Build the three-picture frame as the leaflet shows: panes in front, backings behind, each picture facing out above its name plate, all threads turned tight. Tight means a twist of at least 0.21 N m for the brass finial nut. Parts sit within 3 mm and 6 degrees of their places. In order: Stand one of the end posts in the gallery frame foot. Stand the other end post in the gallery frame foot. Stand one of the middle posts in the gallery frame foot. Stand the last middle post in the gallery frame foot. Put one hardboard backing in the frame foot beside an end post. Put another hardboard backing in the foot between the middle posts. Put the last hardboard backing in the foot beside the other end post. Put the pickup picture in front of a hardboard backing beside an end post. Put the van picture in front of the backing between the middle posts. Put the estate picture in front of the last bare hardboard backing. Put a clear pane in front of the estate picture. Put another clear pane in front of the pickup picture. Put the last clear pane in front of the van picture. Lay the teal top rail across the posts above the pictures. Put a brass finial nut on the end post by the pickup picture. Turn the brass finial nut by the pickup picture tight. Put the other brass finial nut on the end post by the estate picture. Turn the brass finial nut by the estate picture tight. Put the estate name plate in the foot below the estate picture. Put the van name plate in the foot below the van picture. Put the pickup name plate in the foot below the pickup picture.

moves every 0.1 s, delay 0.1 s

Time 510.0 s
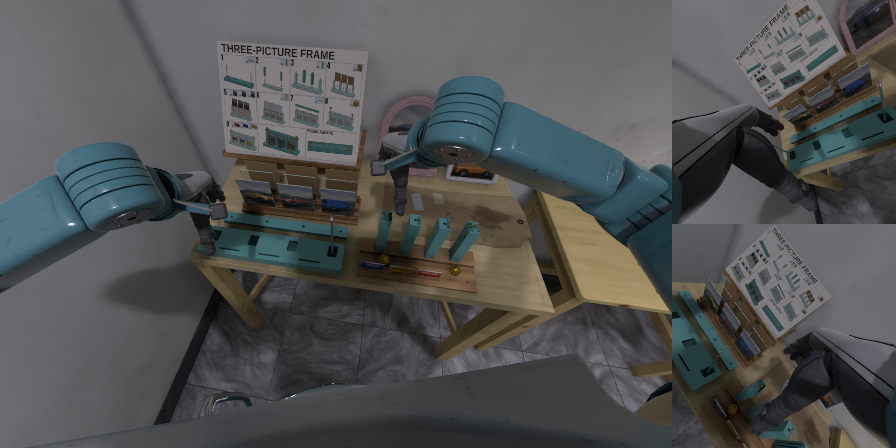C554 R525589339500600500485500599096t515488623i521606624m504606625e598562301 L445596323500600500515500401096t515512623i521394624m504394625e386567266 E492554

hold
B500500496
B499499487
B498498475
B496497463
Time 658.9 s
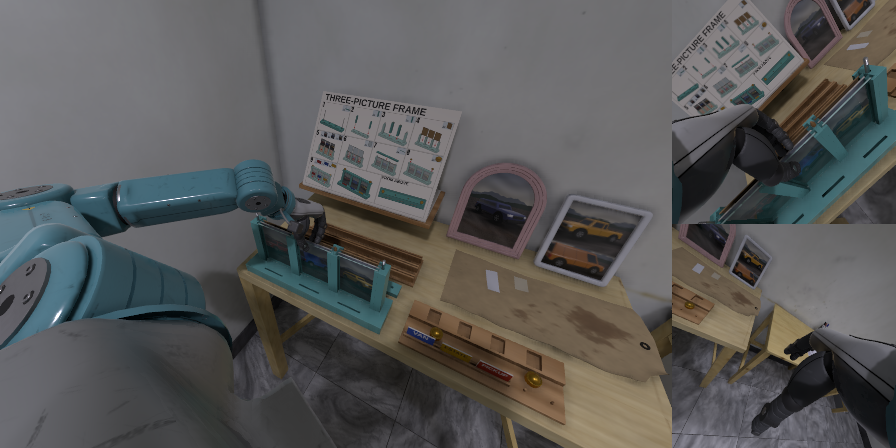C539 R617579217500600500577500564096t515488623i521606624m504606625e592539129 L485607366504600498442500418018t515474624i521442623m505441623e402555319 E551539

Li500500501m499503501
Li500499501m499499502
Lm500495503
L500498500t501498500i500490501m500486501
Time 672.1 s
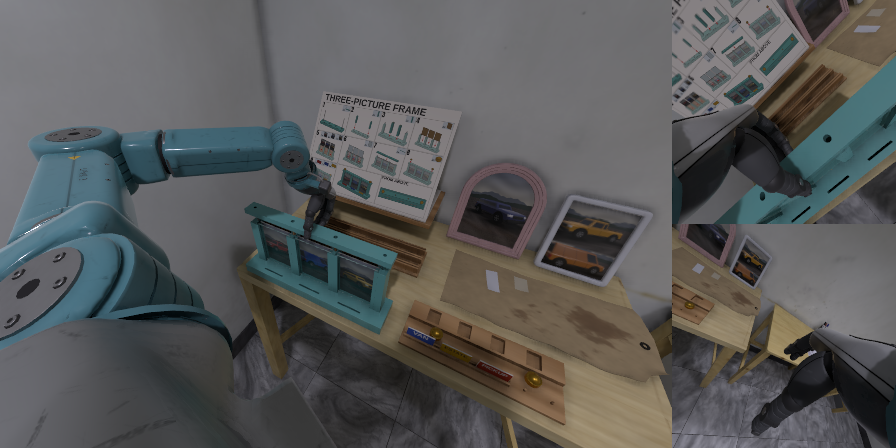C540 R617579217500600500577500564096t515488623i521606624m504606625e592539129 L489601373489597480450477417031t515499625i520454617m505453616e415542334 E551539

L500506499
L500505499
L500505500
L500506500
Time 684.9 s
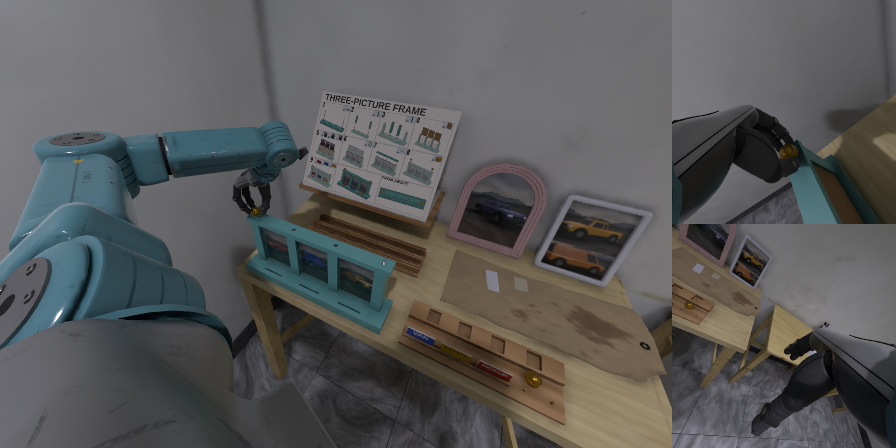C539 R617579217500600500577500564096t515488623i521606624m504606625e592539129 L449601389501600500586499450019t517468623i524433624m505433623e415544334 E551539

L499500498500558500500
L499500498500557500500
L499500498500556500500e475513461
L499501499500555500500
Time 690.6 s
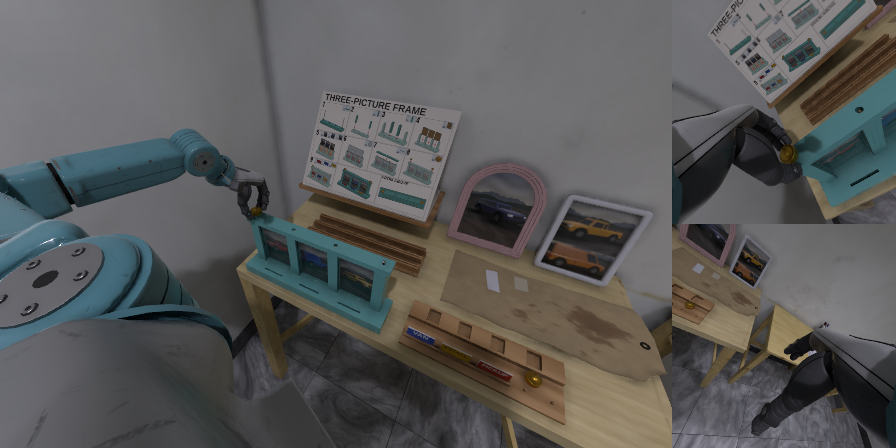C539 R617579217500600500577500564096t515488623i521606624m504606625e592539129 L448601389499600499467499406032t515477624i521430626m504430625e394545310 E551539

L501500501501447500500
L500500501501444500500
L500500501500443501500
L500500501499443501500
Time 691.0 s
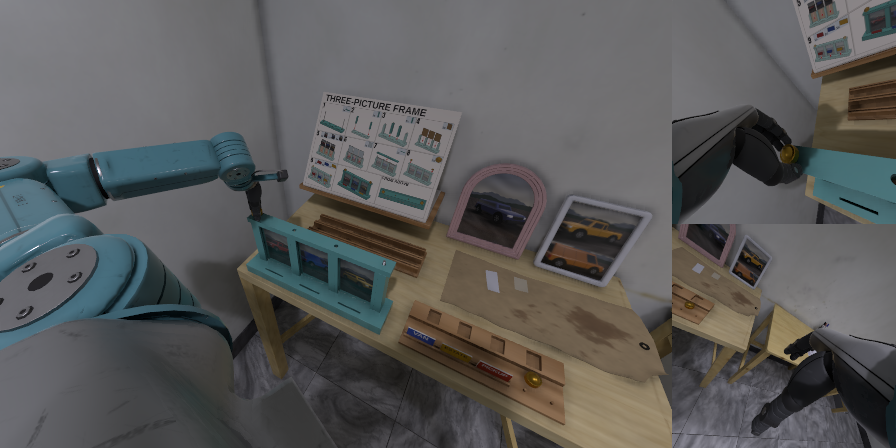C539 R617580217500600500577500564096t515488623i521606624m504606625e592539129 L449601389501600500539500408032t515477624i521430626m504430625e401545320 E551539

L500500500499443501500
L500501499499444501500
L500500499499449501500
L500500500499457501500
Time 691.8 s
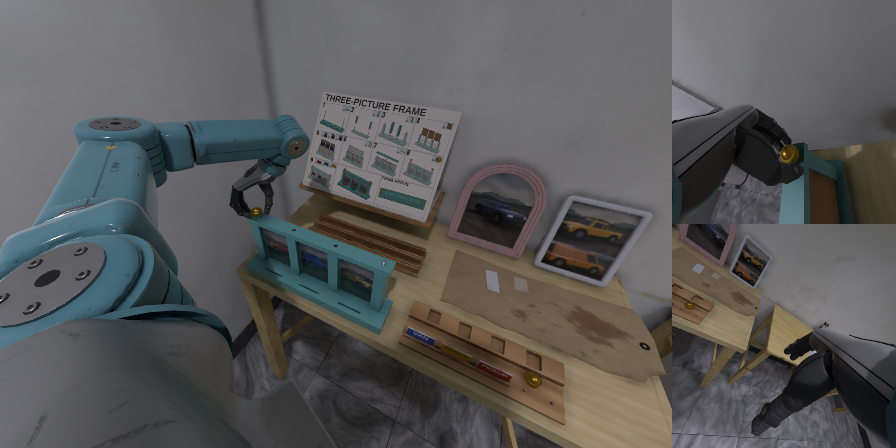C540 R617580217500600500577500564096t515488623i521606624m504606625e592539129 L449601389500600500600500506032t515477624i521430626m504430625e424541340 E551539

L500500500
Lt500495500i500506500m500505500
L499500500
L499500499500502499500t500495500i500506500m500505500
L499500500500503499500t500495500i500501500m500504500
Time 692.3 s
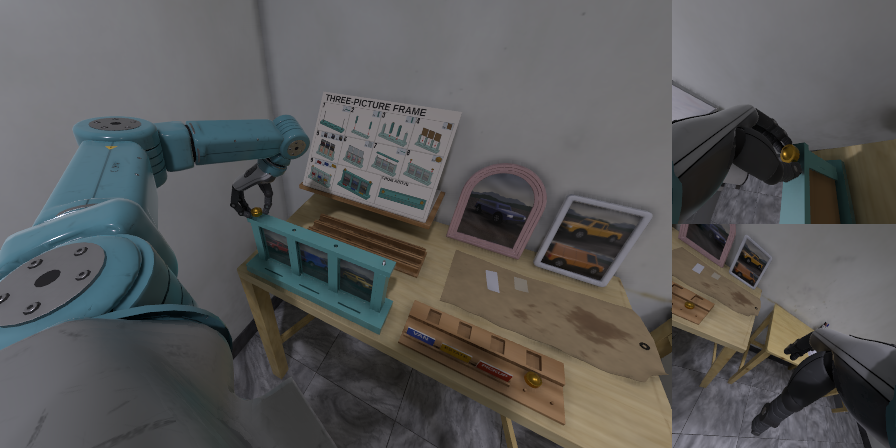C539 R617580217500600500577500564096t515488623i521606624m504606625e592539129 L449601389499600500600500506025t515474624i521433626m504433625e424541340 E551539

L500500500500509500500t500496499i500504499m500500499
L500500500500521501500t500493498i500506498m500501499
L500500500500534500500
L499500500500545500500t500497499i500504499m500500501e470506478
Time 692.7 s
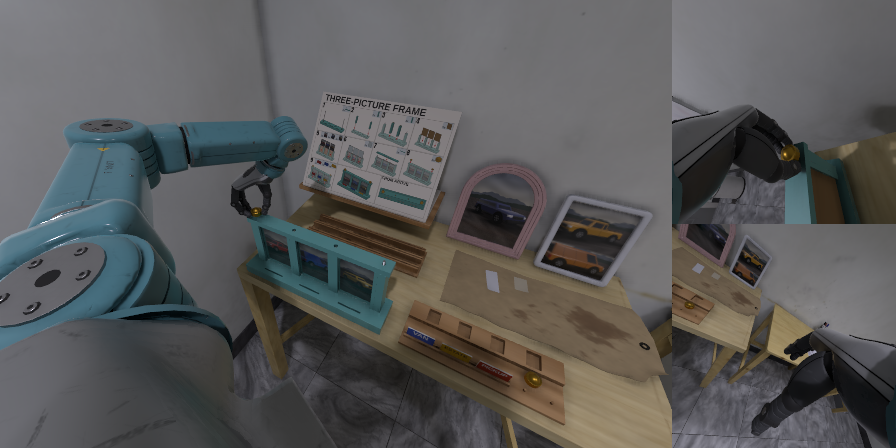C540 R617580217500600500577500564096t515488623i521606624m504606625e592539129 L448601389500600500600500490022t515472625i521434626m504435625e421541339 E551539

L500500500500552500500t500496499m500499500
Re500500500 L500500500500555500500t500494499i500505499m500500499e462510465
L500500499499556499500t500493498m500501499
L500500499499556499500t500492498i500506498
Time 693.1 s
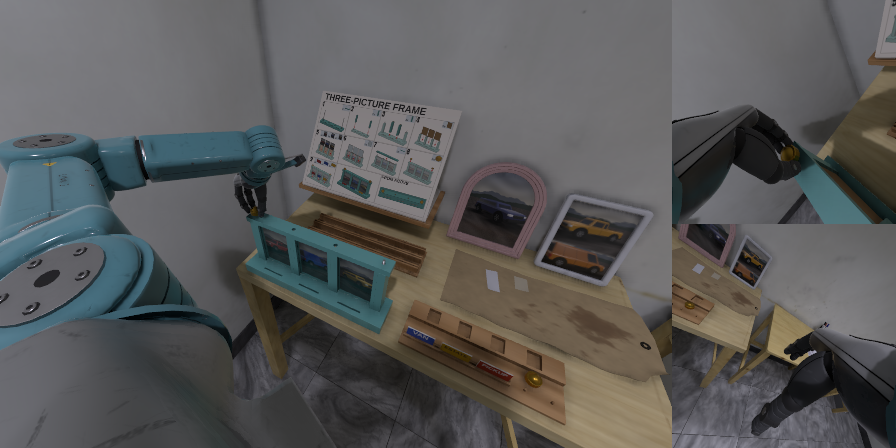C540 R617579217500600500577500564096t515488623i521606624m504606625e591539129 L448601389500600500569500428023t515473624i521435626m504435625e407543327 E551539

L500500499500556500500t500492498i499507498m500502500e473506463
L500500499500556499500t500492498i499509498
L499501499500553499500e487486479
L499500500500547499500e494474491
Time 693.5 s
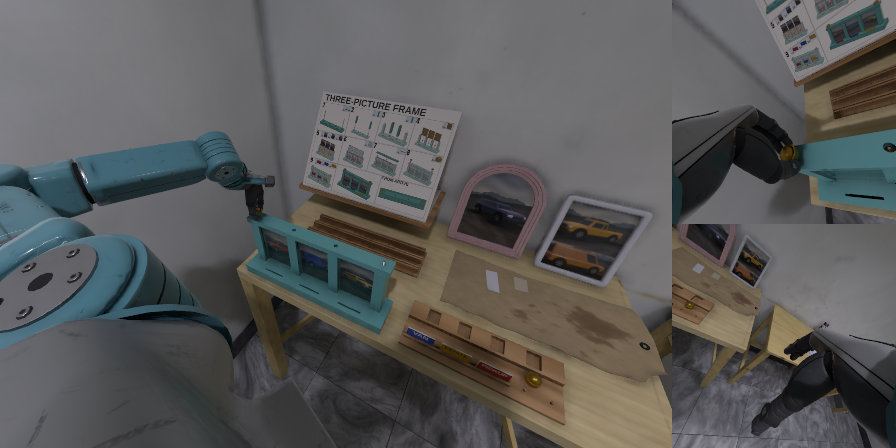C540 R617580217500600500577500564096t515488623i521606624m504606625e592539129 L449602389499600499495499400021t515471624i521434626m504435625e396546313 E551539

L499500500500541499500
L499500501499538499500
L499500501499538499500
L499500501500540499500
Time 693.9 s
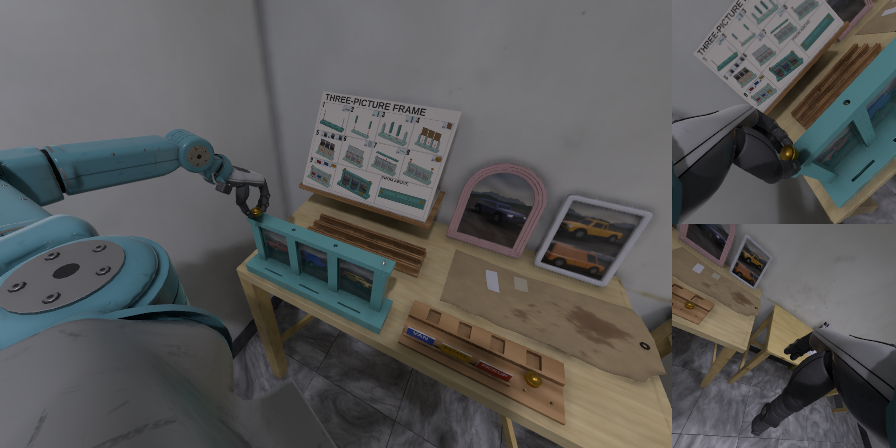C539 R617579217500600500577500564096t515488623i521606624m504606625e592539129 L448601389499600500437499422021t516471624i521435626m504435625e395540311 E551539

L500500500500545500500
L500500500499551500500
L500500501499555500500
L500500501499556500500
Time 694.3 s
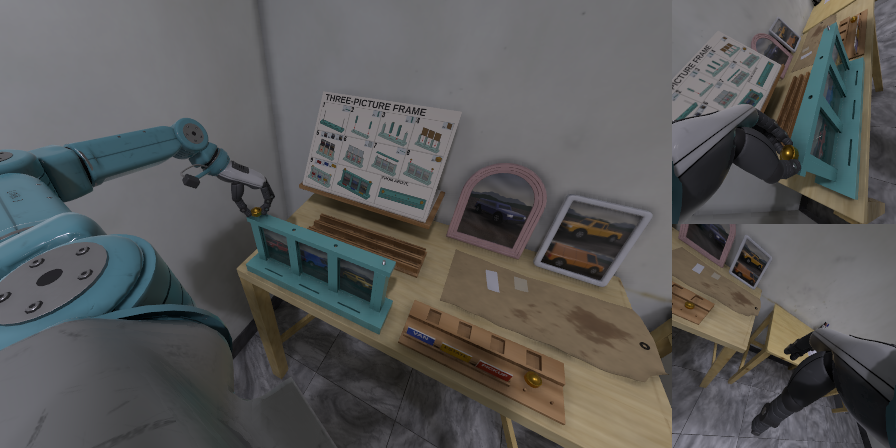C539 R617579217500600500577500564096t515488623i521606624m504606625e592539129 L448601389499600500403499475021t516471624i521435626m504436625e401544320 E551539

L500500500500556500500
L501500500500556500500
L501500500500556501500
L501499500500556501500
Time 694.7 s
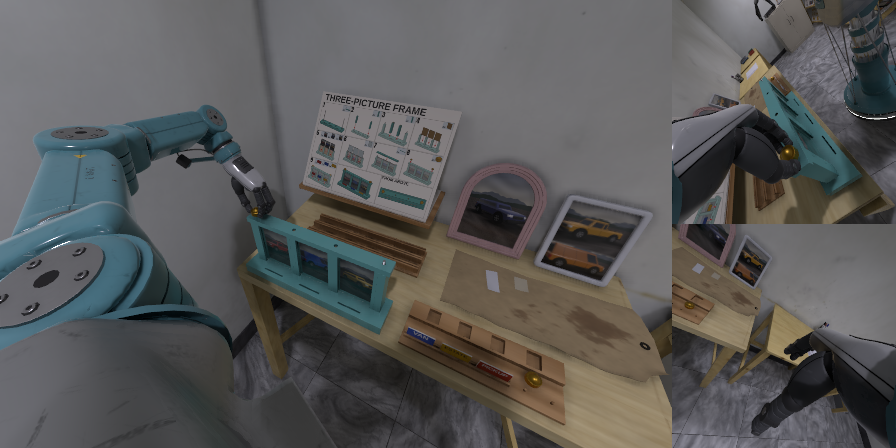C540 R617579217500600500577500564096t515488623i521606624m504606625e592539129 L448601389501600501415500552021t516471624i521435626m504436625e418542337 E551539

L501499500499552501500
L501500500499545501500
L501499500500530501500
L501499500500513501500t498491498i500507498m500502499
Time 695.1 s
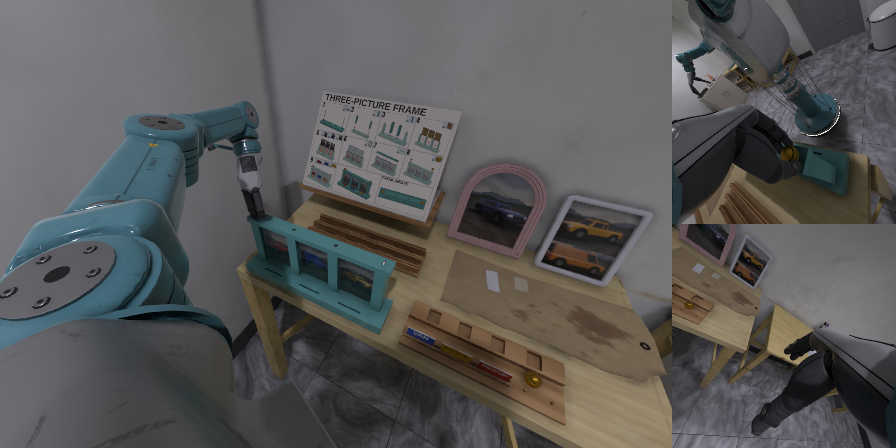C540 R617579217500600500577500564096t515488623i521606624m504606625e592539129 L448601389501600500472500596021t516472624i521436626m504436625e436542346 E551539

hold
hold
L501500500500499501500t498492498i499506498
L501500500500496501500t499496499i500503499m500501500
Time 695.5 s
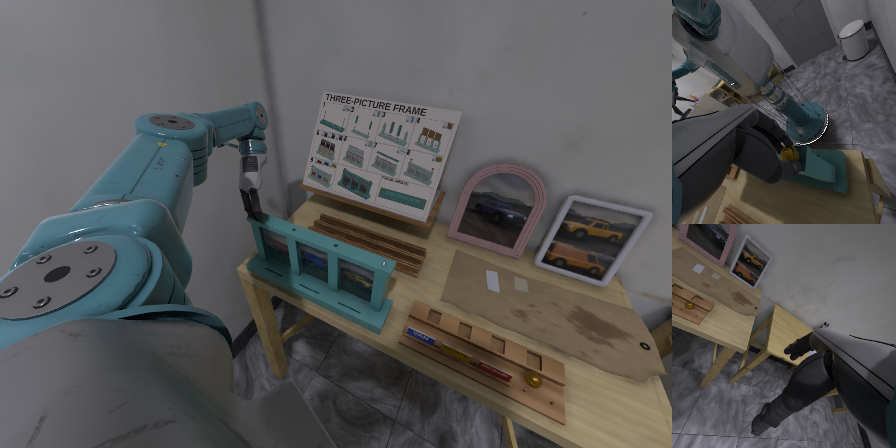C540 R617579217500600500577500564096t515488623i521606624m504606625e592539129 L448601389501600500483500599021t516472624i521436626m504436624e438542347 E551539

L501500500500487500500t501500500i500499500m500499500e495498498
L501500500500476500500t500501500i500499500
L500500500500461500500t500502500i500498500m500498500
L499500500500450500500t500502500i500498500m500497500
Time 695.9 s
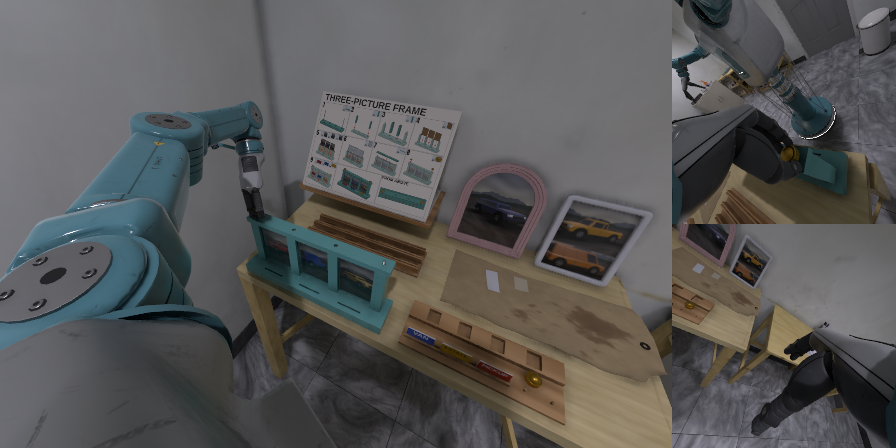C539 R617579217500600500577500564096t515488623i521606624m504606625e592539129 L449601389500600500465500594023t516474624i522434626m504436624e436542346 E551539

L499500499500445500500t500503500i500496500m500496500
L499500499501443500500
L500499500501443499500t500501500i500497500m500498500e446505459
L500499500501443499500m500498501
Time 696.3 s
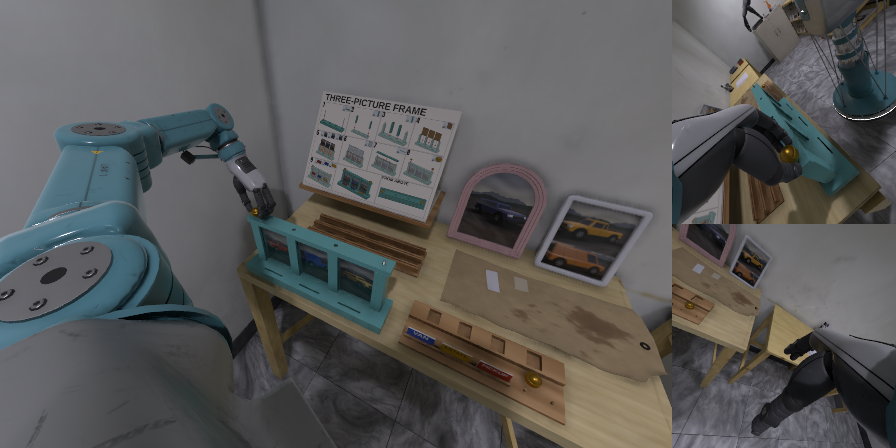C540 R617579217500600500577500564096t515488623i521606624m504606625e592539129 L448602389498600500411499545030t515476624i522431626m504432624e416542336 E551539

L500500500500443499500e458505455
L499499499500444499500
L499500499501449499500
L499500500501455500500
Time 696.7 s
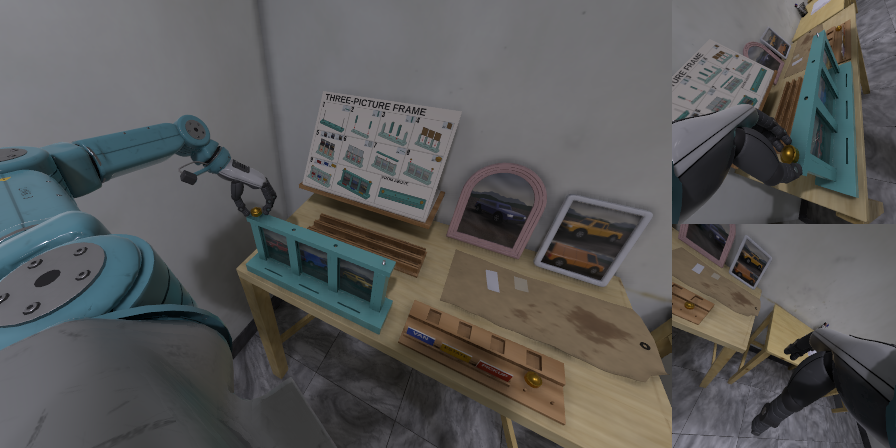C539 R617579217500600500577500564096t515488623i521606624m504606625e592539129 L448602389499600499406499466032t515476624i522429626m504430625e400543319 E551539

L501499501501459500500e491484485
L501499500501461499500
L501500499501462499500e498495496
L501500499500461499500
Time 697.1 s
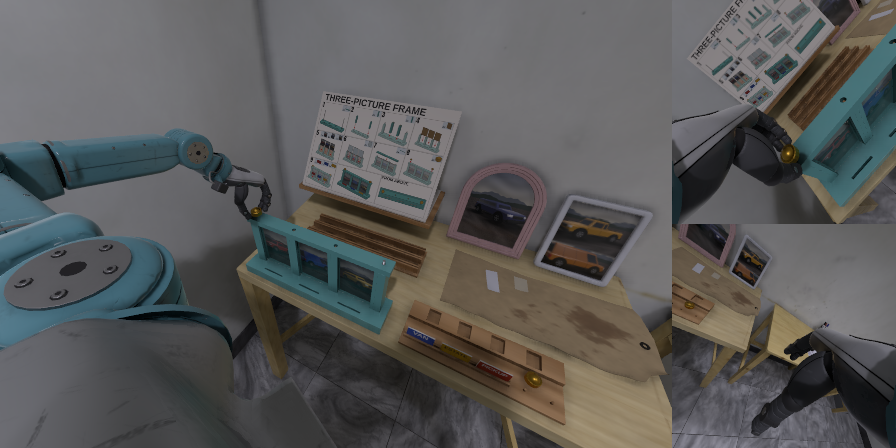C539 R617579217500600500577500564096t515488623i521606624m504606625e592539129 L448601389499600499443499418032t515476624i522429626m504430625e395537312 E551539

L501500501500458500500e503506506
L500500501501454500500
L500499502501449500500
L500499501501445500500
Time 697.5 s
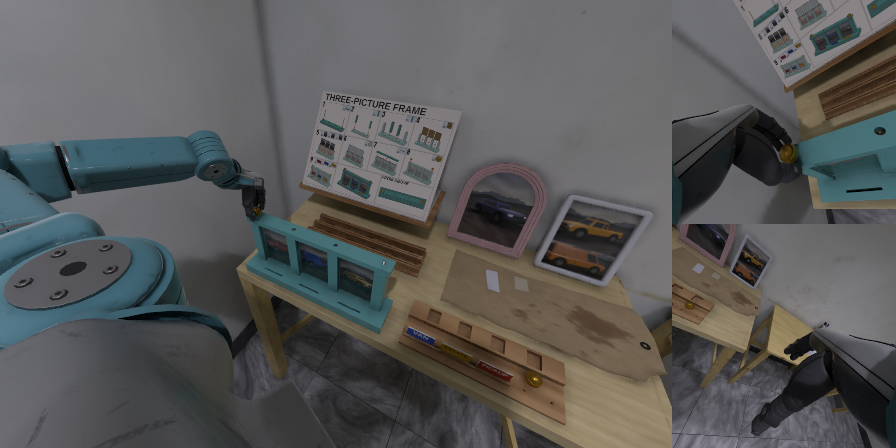C540 R617579217500600500577500564096t515488623i521606624m504606625e592539129 L448601388500600499499499400032t515476624i522429626m504430625e396538314 E551539

L500500501500443501500
L500500500499443501500
L500500500499443501500
L500500500499443501500
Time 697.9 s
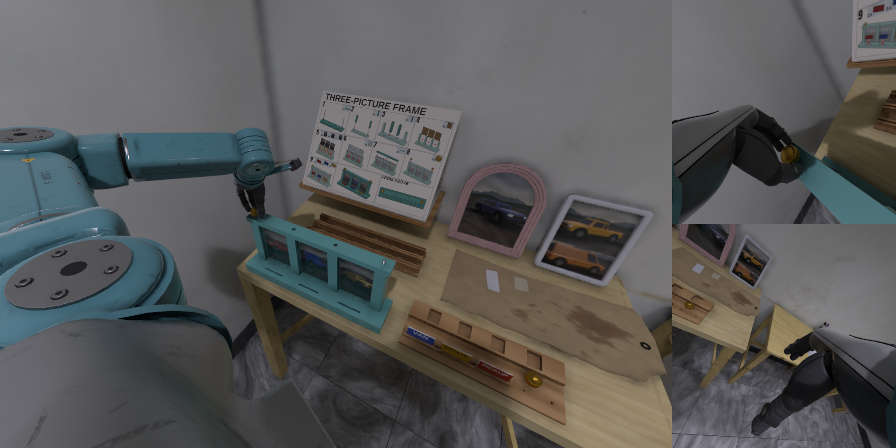C540 R617579217500600500577500564096t515488623i521606624m504606625e592539129 L448601389501600500571500430032t515476624i522429626m504430625e407540328 E551539

L500501499499448501500
L500501499499456501500
L500500499500472501500
hold
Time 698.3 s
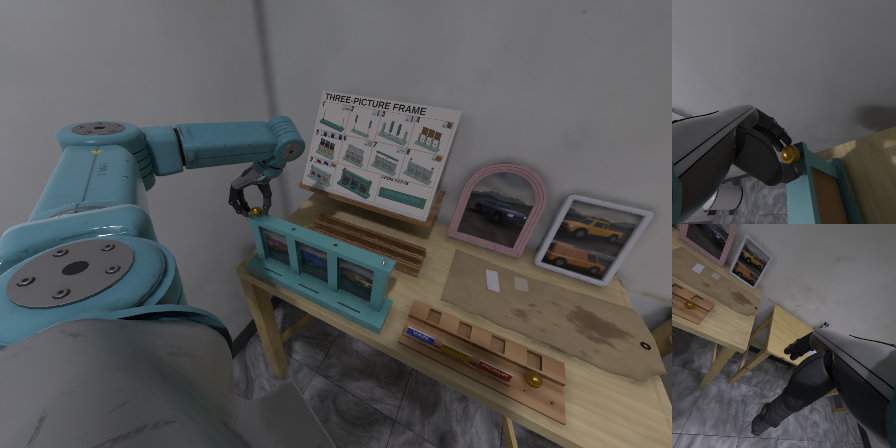C540 R617579217500600500577500564096t515488623i521606624m504606625e592539129 L448601389500600500600500496032t515476624i522429626m504430625e421542339 E551539

L500500500500498500500
L500500500
hold
Lt500495500i500506500m500505500
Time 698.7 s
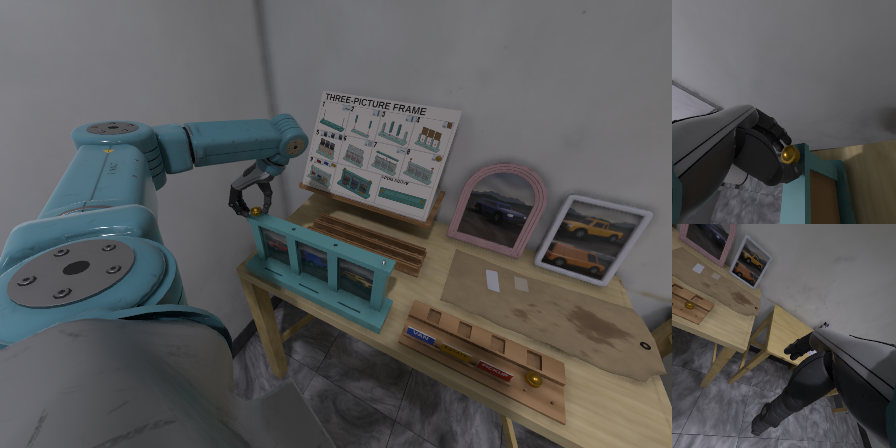C539 R617579217500600500577500564096t515488623i521606624m504606625e592539129 L448601389500600500600500506032t515476624i522429626m504430625e423542340 E551539

L501500500500501500500
L501500500500502500500t500495500i500507500m500505500
L500500500500503500500t500498500i499502500m500501500
L500500500500508500500t500497499i499505498m500501499
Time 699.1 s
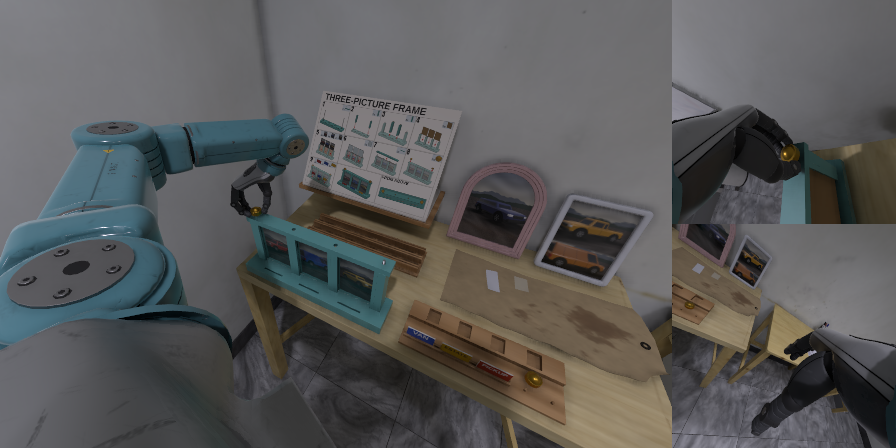C539 R617579217500600500577500564096t515488623i521606624m504606625e592539129 L449601389500600500600500504023t516473625i522434626m504435625e423542340 E551539

L500501500500519500500t500493498i499507498m500501499
L500501500499532500500t500491498m500502499
L500500500500545500500i500508498m500502499
Re500499500 L500500499500552499500t500491498e464495472
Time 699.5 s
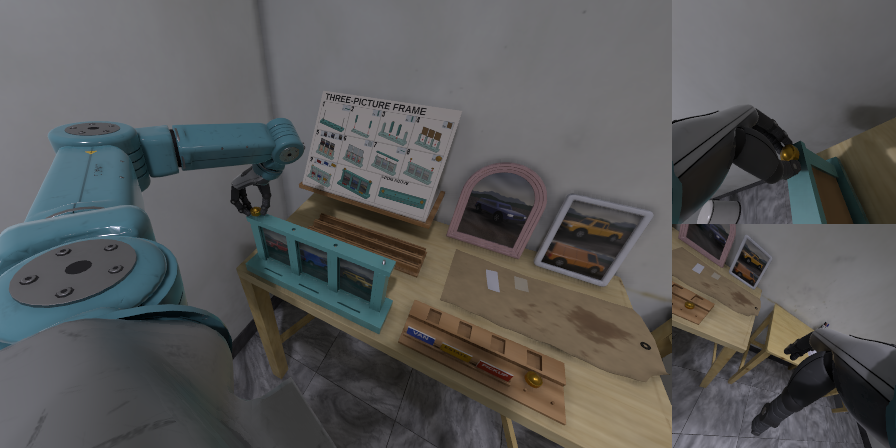C539 R617579217500600500577500564096t515488623i521606624m504606625e592539129 L448601389500600500596500470021t516472624i521435626m504436625e419542337 E551539

L500500499500555499500i500508498m500503500
L500500500500556500500t500490498
L500500500500556500500e467496462
L500500500500555499500
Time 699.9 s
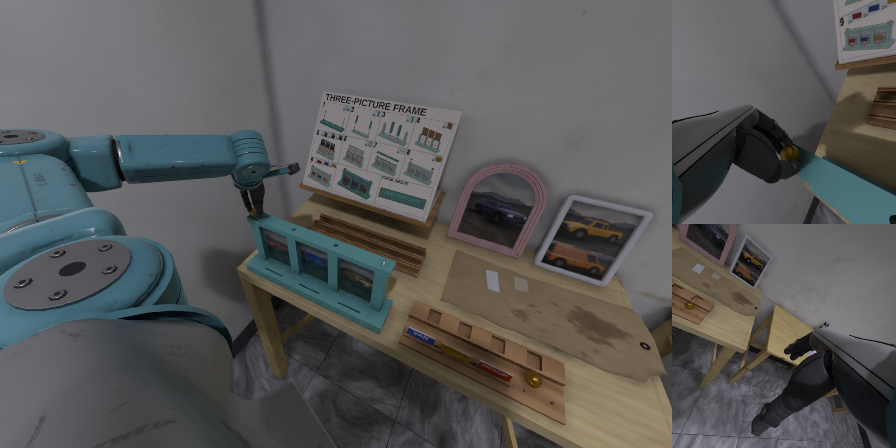C539 R617579217500600500577500564096t515488623i521606624m504606625e592539129 L449601389499600500546500411020t515471624i521435626m504436625e404539325 E551539

L500501499499552499500
L500501499499549499500
L500500500500544499500
L500500500500539499500
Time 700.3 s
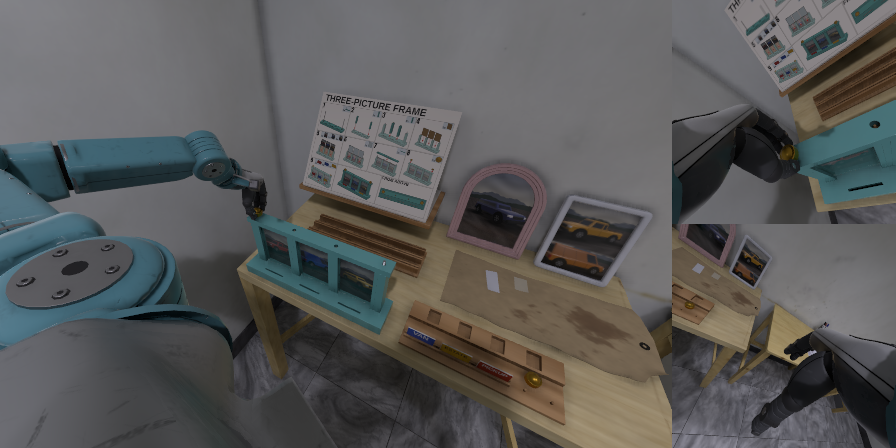C540 R617580217500600500577500564096t515488623i521606624m504606625e592539129 L449602389499600499474499403020t515471624i521435626m504436625e396537313 E551539

L500500500500537499500
L500500501500537500500
L500500501500538500500
L500500500500539500500
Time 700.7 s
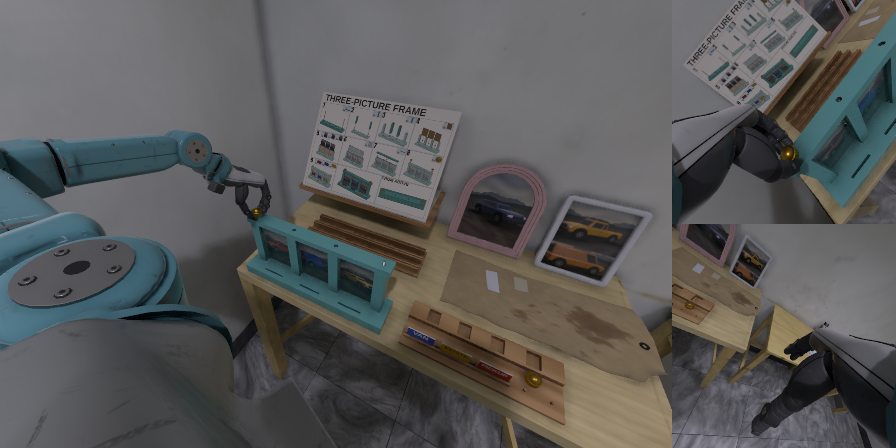C539 R617580217500600500577500564096t515488623i521606624m504606625e592539129 L448602389499600500428499430020t515471624i521435626m504436625e396537312 E551539

L500501500500545499500
L501501500500552500500
L501500500500556500500
L501500500500557500500
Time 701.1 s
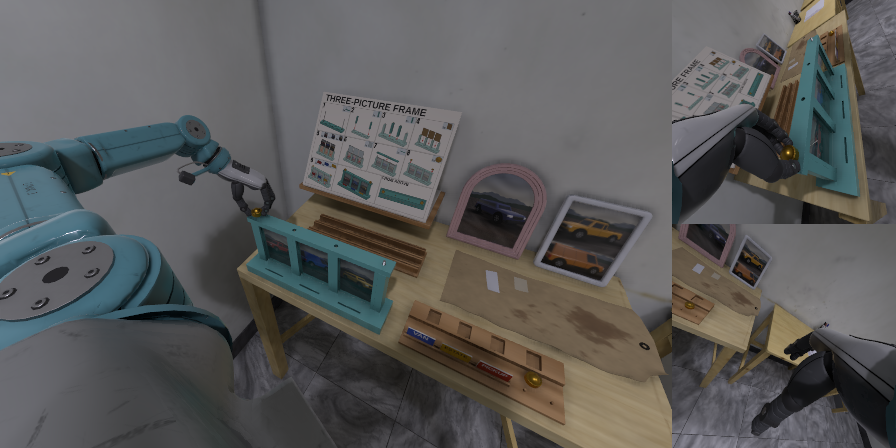C539 R617580217500600500577500564096t515488623i521606624m504606625e592539129 L449602389500600500400500491020t515471625i521435626m504436625e402542322 E551539

L501500500500557500500
L501500500500556501500
L501500500500556501500t501491497
L501500500500555501500
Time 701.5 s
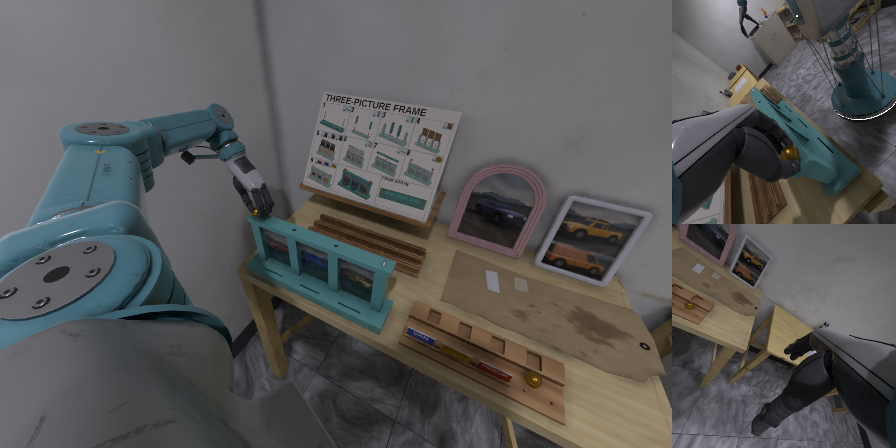C540 R617580217500600500577500564096t515488623i521606624m504606625e592539129 L448602389501600501424500565020t515472625i521435626m504437625e420542338 E551539

L501500499500550502500
L501500499500541502500e528497512
L501500500500525502500
hold
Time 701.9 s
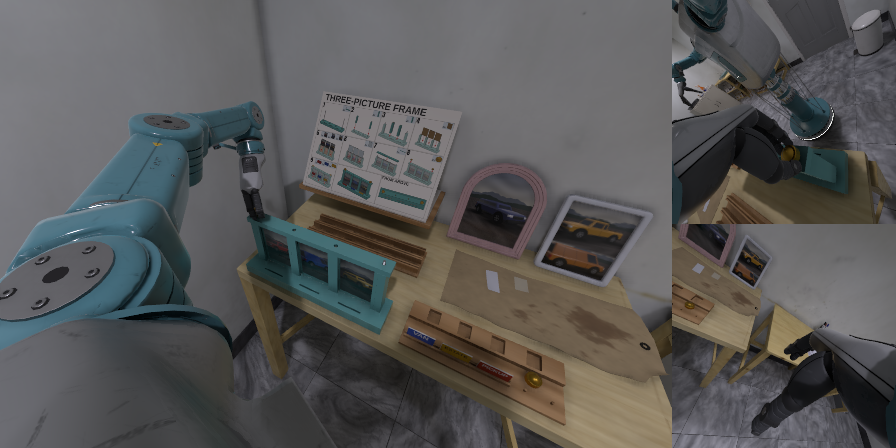C540 R617579217500600500577500564096t515488623i521606624m504606625e592539129 L449601389501600500479500598021t516472624i521436626m504437625e437542346 E551539

L500500500500502501500
hold
Lt498491498i499506498m501500499
Lt499495499i500503499
